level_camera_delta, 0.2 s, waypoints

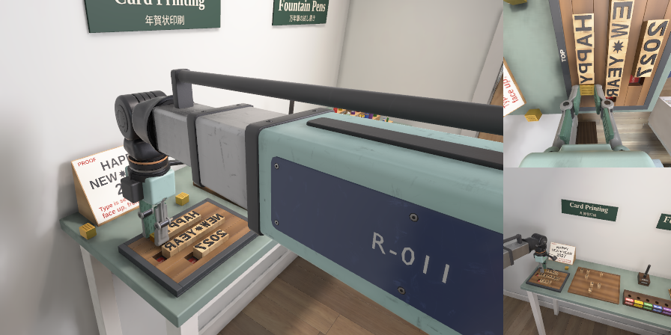R -160 399 514, 0 100 1, 78 1 -62, 23. Base. Camera 434, 2 44 90, 100 -5 0

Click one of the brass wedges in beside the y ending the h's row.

R500514500500500500477 B500500500
